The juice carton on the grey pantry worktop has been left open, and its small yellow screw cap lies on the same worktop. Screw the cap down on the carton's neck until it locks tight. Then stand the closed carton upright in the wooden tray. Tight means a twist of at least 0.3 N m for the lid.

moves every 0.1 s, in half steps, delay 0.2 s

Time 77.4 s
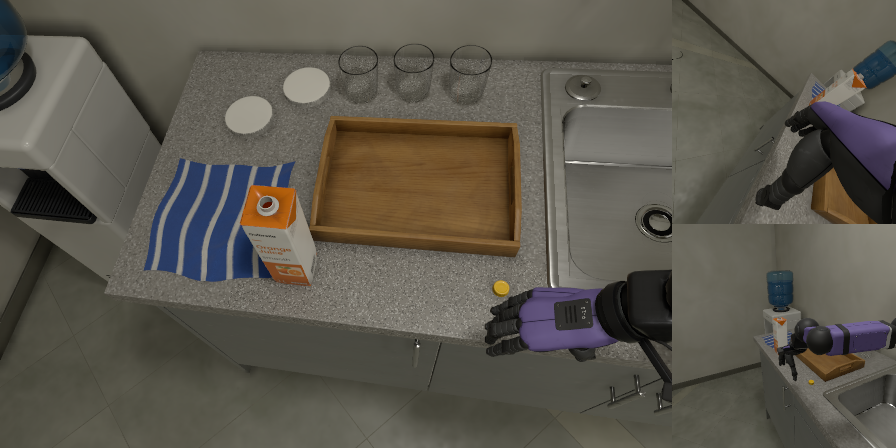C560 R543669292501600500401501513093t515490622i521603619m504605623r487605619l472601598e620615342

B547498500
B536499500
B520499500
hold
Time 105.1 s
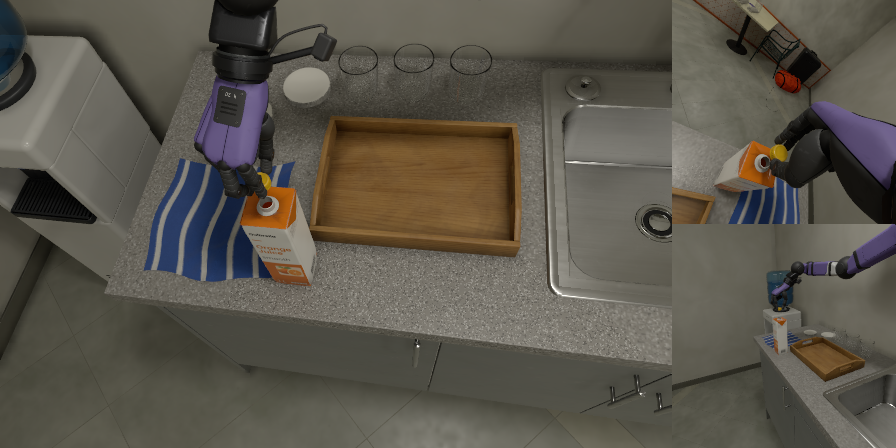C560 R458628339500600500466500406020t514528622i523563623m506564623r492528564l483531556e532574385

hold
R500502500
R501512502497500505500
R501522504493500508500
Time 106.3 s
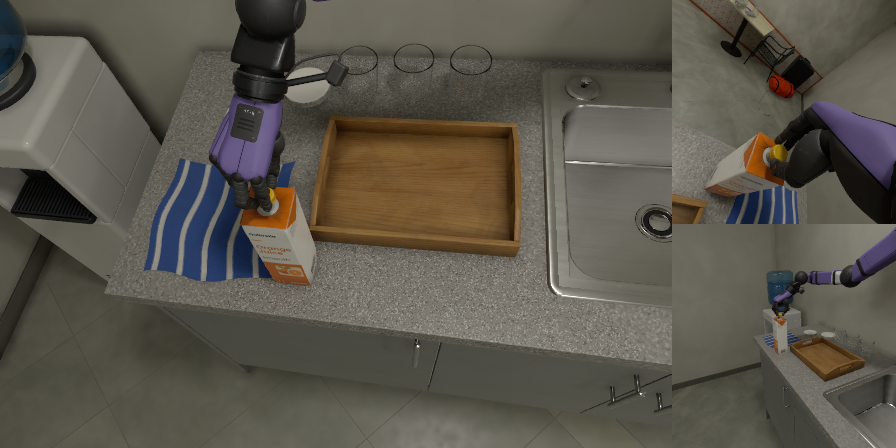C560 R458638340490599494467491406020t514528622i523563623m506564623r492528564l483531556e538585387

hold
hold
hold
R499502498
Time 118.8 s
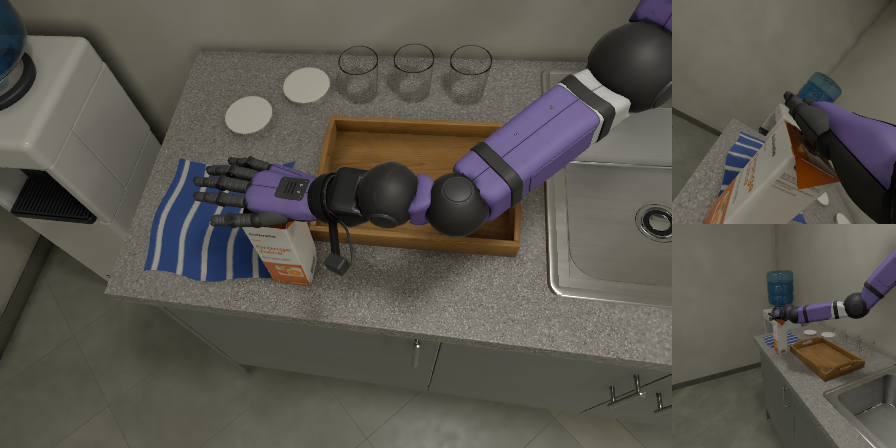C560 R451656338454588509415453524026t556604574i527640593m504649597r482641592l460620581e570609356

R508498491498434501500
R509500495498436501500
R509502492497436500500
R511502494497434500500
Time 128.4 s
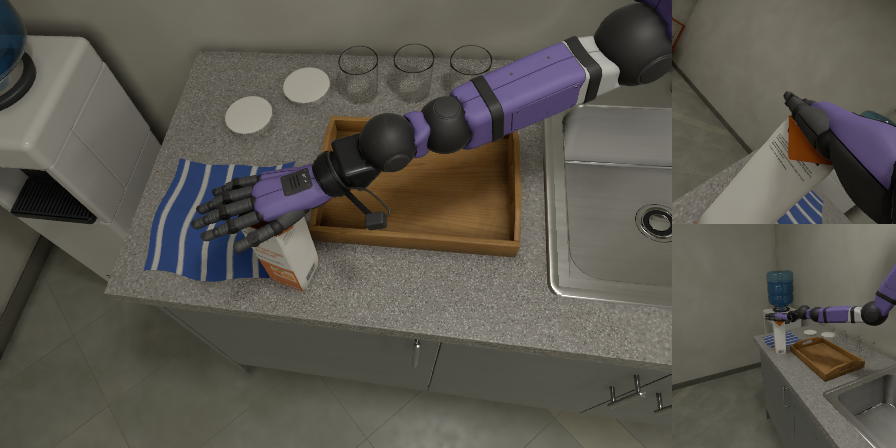C560 R453660334454587486415452479026t556604574i527640593m504650597r482641592l460620581e579618374

R506522501
R502504499
R500482497
R500460500496502501500
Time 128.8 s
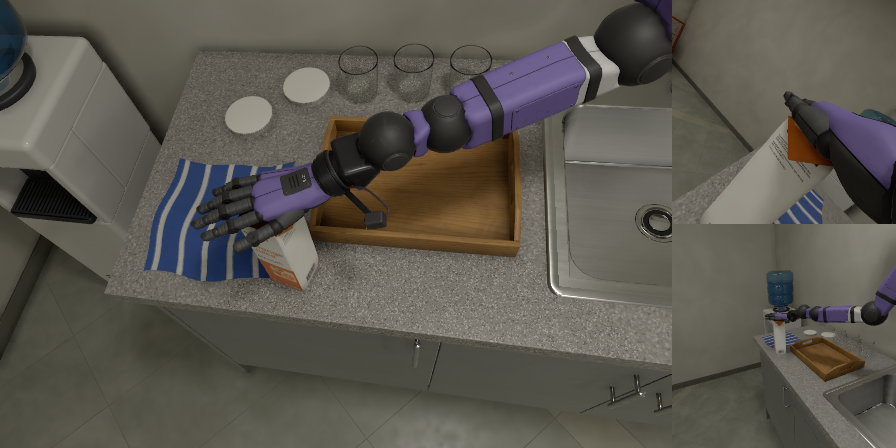C560 R453659334455588486414453480026t556604574i527640593m504650597r482641592l460620581e579617373

R502442509489504499500
R508440522481510492500
R514452530467516485500
R515466534454522478500
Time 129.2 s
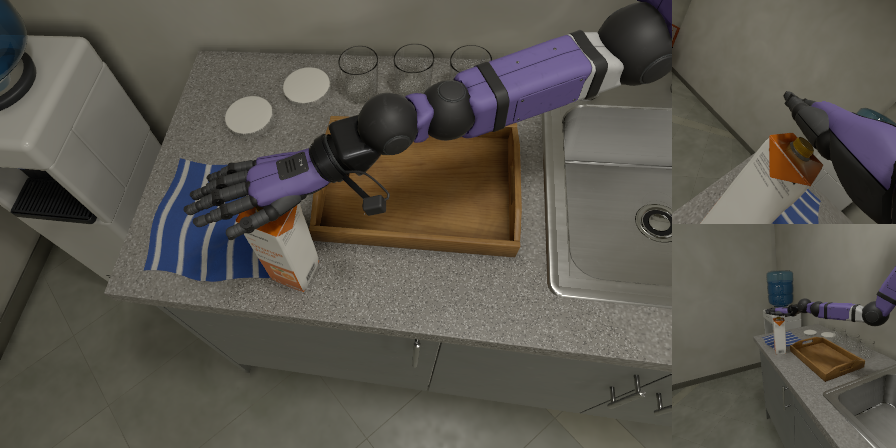C560 R454650335456588482413454485026t556604574i527640593m504650597r482641592l460620581e579618374

R518478542449524475500
R521480542447524476500
R522480544447524476500
R521482539447522476500
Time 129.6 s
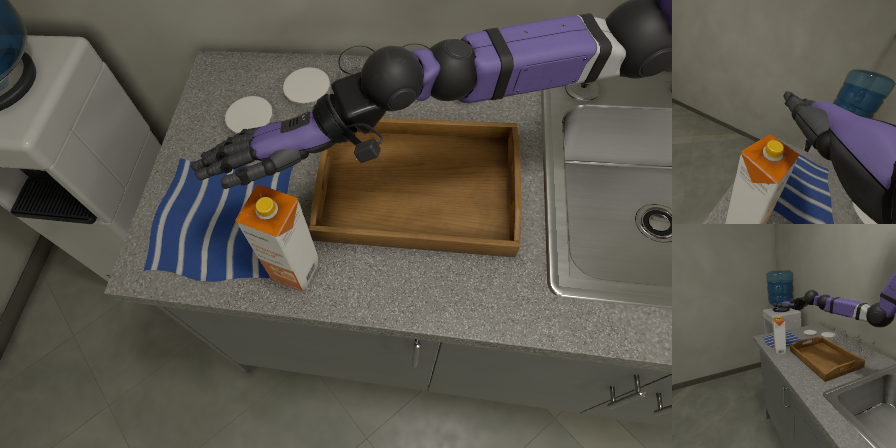C560 R458642342465584459406468514026t556604574i527640593m504650597r482641592l460620581e582619378

R515488532453520476500
R510496522461518480500
R508506517476512489500
R510516515
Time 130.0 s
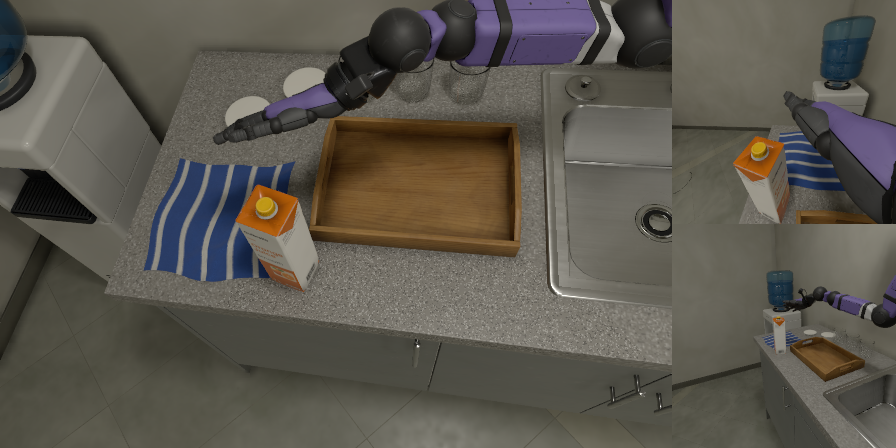C560 R462639349470570436407494537026t556604574i527640593m504650597r482641592l460620581e584620383

R506512511
hold
hold
Ri500501498l500499502
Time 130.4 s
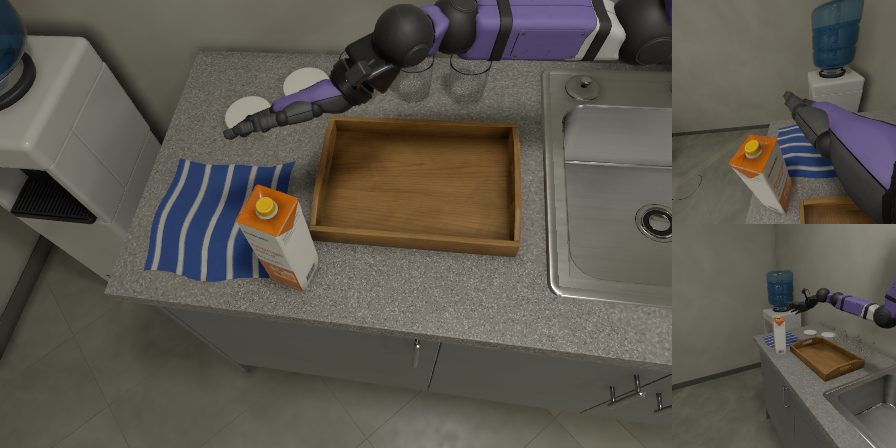C560 R464640352469567432409499541026t556604574i527640593m504650597r482641592l460620581e586621385

Rt510493505i499497504m500498503r500500501
Rt522468521i497485515m500488512r501496506l501498503
Rt513439538i495472523m500479518r502488513l504494507
Rt480417544i496471520m500464521r504472522l507489512
R500502500t441418528i498480511r504470520l508488511
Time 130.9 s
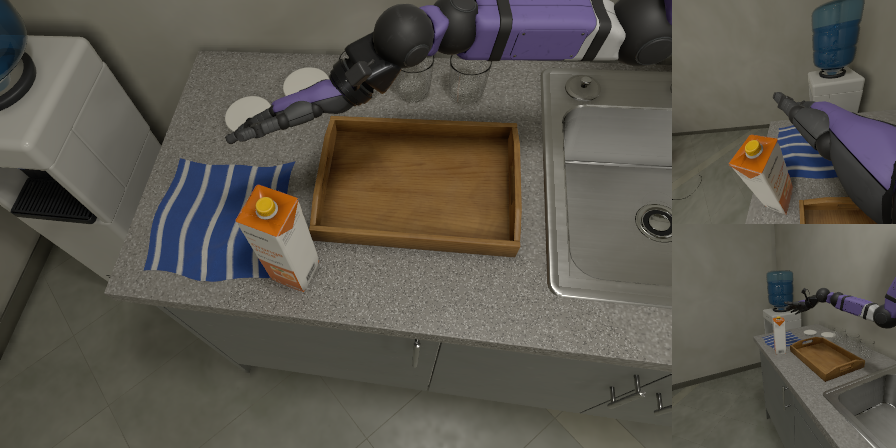C560 R464640351469567432409499540042t575575594i524626607m504638608r483637599l462617585e586621385

Rt451446511i499489505m500481507l507488510
Rt467473499m500490502l504493505
Rt489488497r501496502
R500502497t494494497
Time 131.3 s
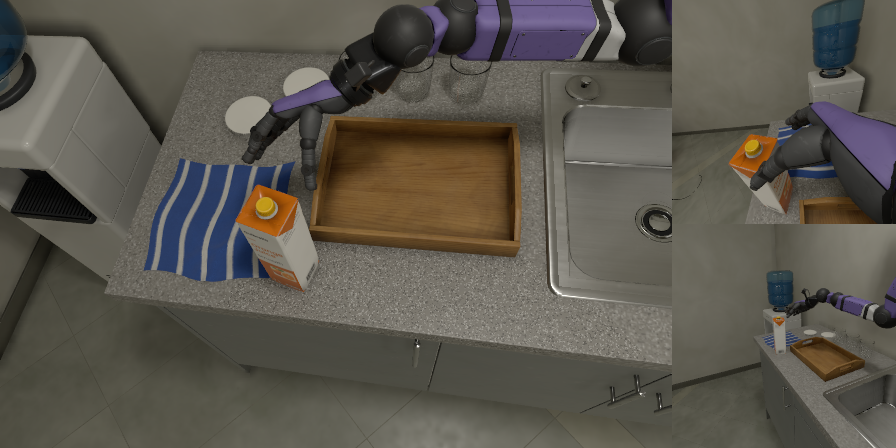C560 R464640351469567432409499540093t524497624i522605618m504610622r487608618l470604597e586621385

R497512490499504498500t497497498l501500500
R492526481499506498500
R486536470502506499500
R484542464502504499500
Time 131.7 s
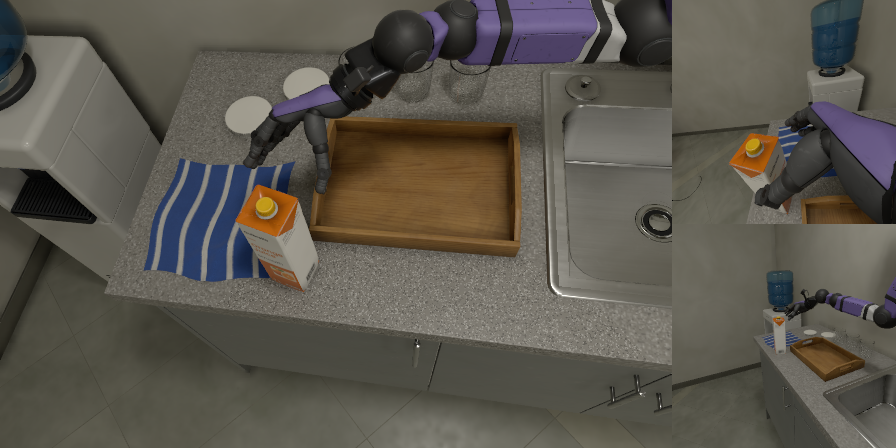C560 R463642350469566432409500542093t515490622i521604619m504605623r488606619l471602598e586621384

R484542464
R486538470500502500500
R487528477
R492520483
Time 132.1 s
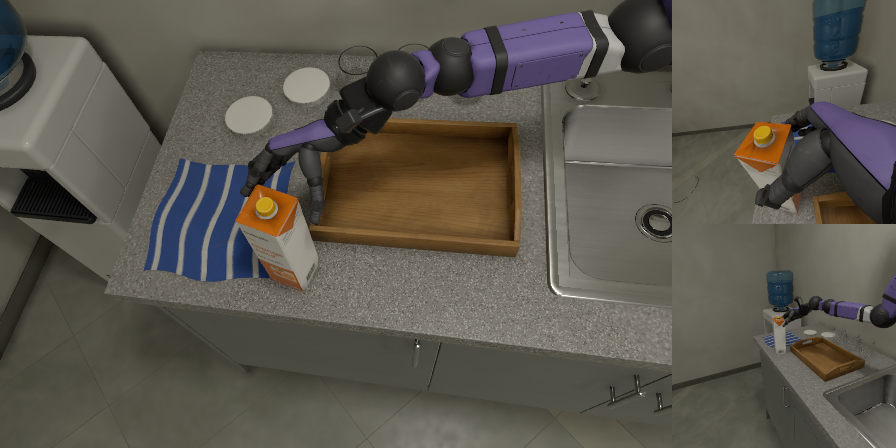C560 R460652342468567433410501544093t515490622i521604619m504605623r488605619l471602598e583620380

R497510493
hold
hold
hold
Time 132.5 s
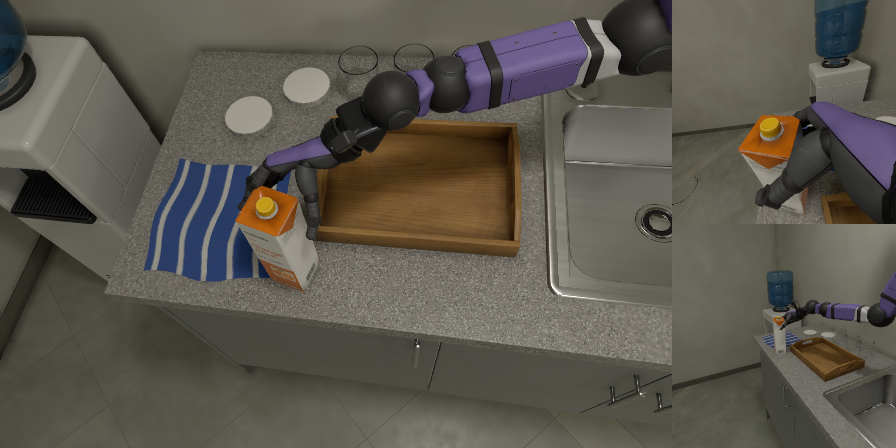C560 R458655340467567433410500544093t515490622i521604619m504605623r488605619l471602598e582619379

Rt500505500i500495502m500495500r500495500l500496502
hold
Rm500495500r500496500
Rt500504500i500501500m500495500r500496500
Rt500504500m500495500r500496500
Rt500504500m500495500r500496500l500504498
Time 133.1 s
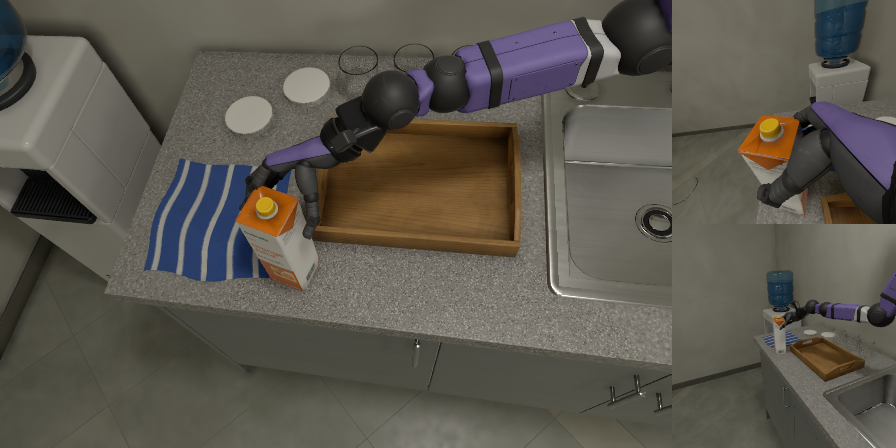C560 R458655340467567433410500544090t515495622i521600620m504601623r488600620l471598600e582619379

Rt500504500m500495500r500496500
Rt500504500m500495500r500496500
Rt500504500m500495500r500496500
Rt500504500m500495500r499496500
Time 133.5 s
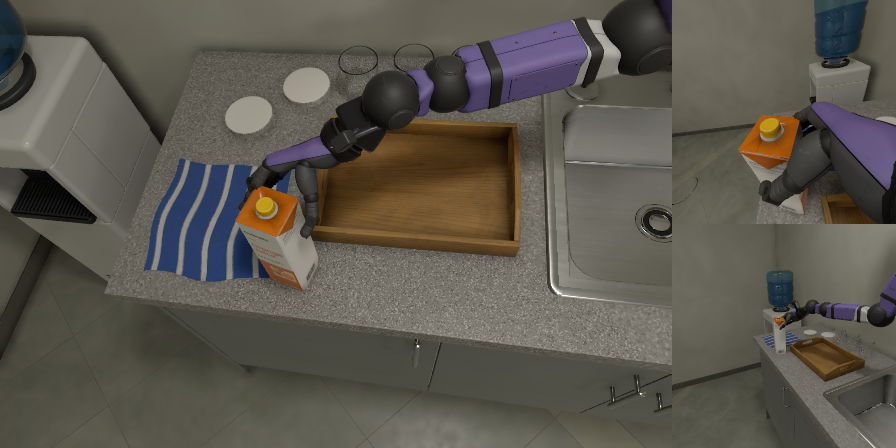C560 R458655340467567433410500544084t515499622i521602620m504594623r488595620l471601599e582619379

Rt500503500m499500500r499496500
Rt500503500r500496500
Rr500496500
Rt500502500r500496500
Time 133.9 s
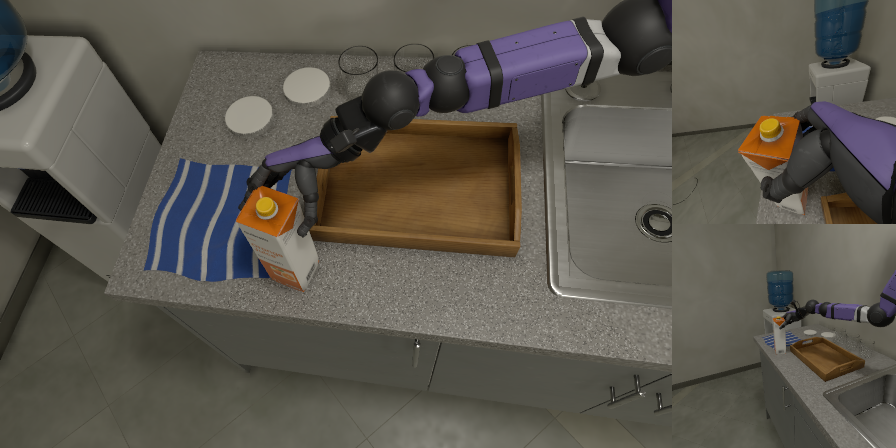C560 R458655340467567433410500544077t515504622i521602620m504592623r487590620l471602598e582619379

Rt500502500r500501500
hold
Ri500498501m500498500r500504500
Rt500515499i500491502m500494500l500499501
Rt502531495i499482504m501489500r501500500
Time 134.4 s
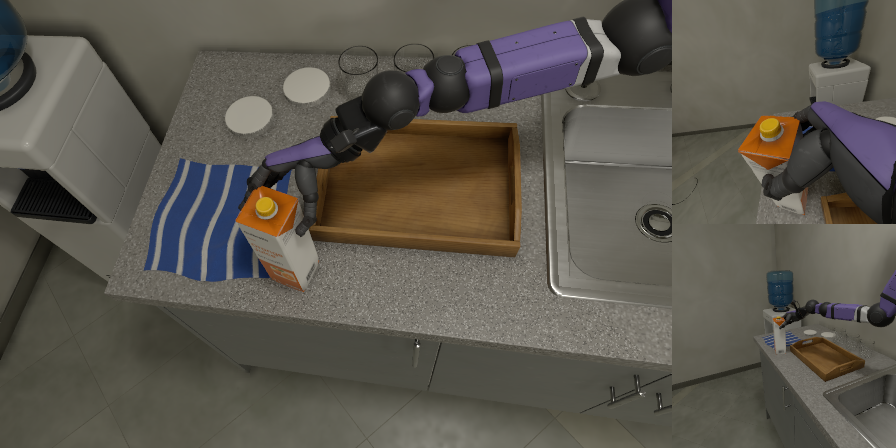C560 R458655340467567433410500544075t515507622i521602620m504592623r487589620l471602598e582619379

Rt503540489i499477503m501487499r501494500l500498501
Rm500486498
Rt503540487i500479502m500484498r500495500
Rr500496500
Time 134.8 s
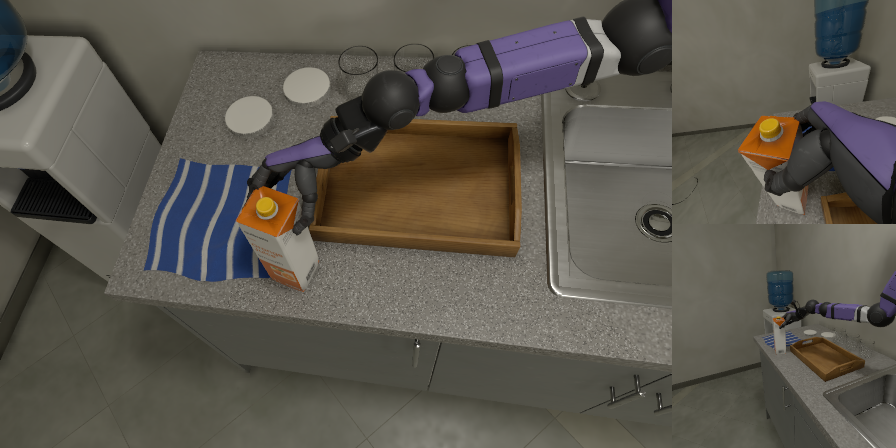C560 R458655340467567433410501544065t516513622i521595622m504589623r488589620l471600599e582619379

Ri500482501r500498500
Rr499500500
hold
Rt502541486i500486501r500499500
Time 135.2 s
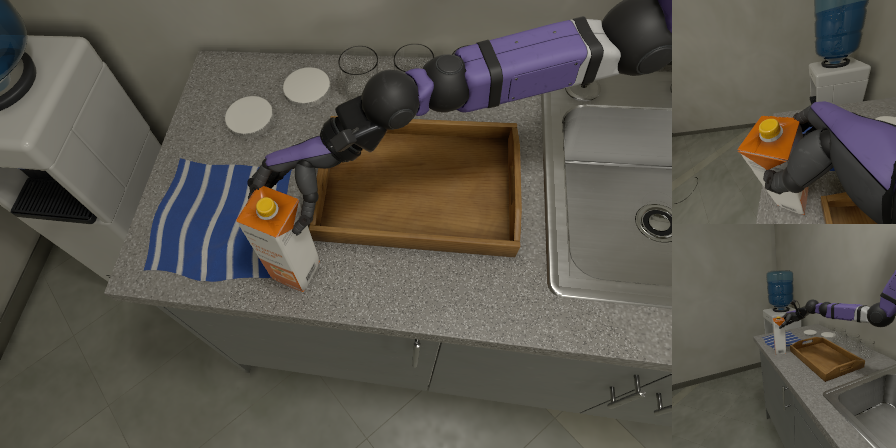C560 R458655340468567433410501544062t516513623i521592622m504588623r488587620l471600599e582619379

R499494498
R499480498
R499458498
R496430501m501484498r501496500
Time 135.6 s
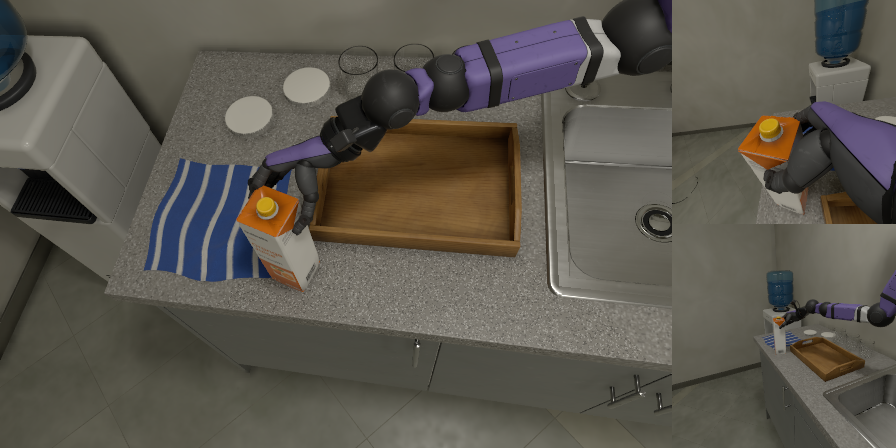C560 R459655340468567433410501544062t516513623i521591622m504589623r487587620l471600599e582619379

R497410503
R500410503
R500428503t507540486
R500452500
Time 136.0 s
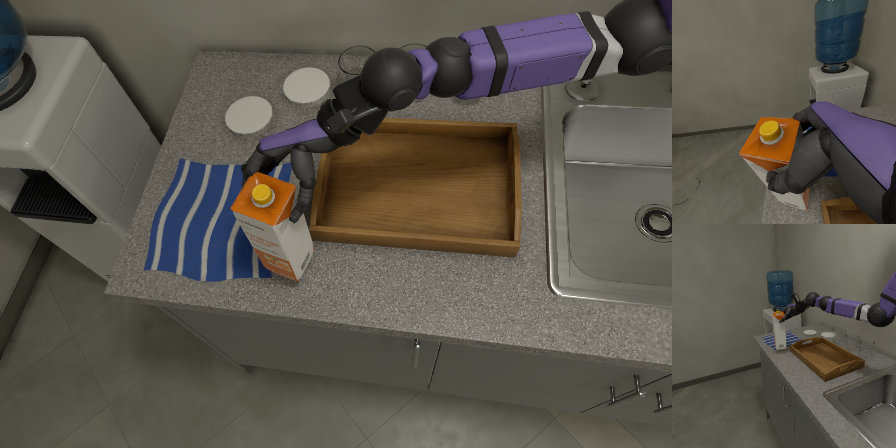C560 R459643340467567433410501545062t512513622i521591622m504589623r487588619l471600599e582619379

R497472500
R500486500
Rt507540486r500497500
R498496501
